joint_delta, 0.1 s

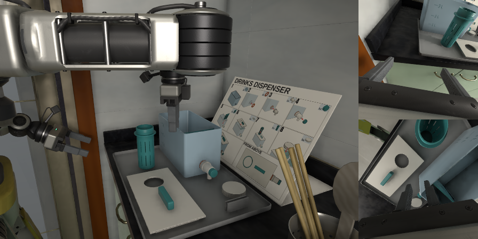R joints 89 39 -91 105 -91 89 -67, 430 -141 996, 1 0 -100, 74 68 1, 29. L joints -58 4 -3 139 39 -24 -44, 263 151 880, 83 -32 -45, -36 -93 0, 110. Torso joints 460. Base. Camera 59 -656 1205, 58 76 -29, 80 -60 -1

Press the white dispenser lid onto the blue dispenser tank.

R487565472603479472749503 L500498500502498498500500 B500500500
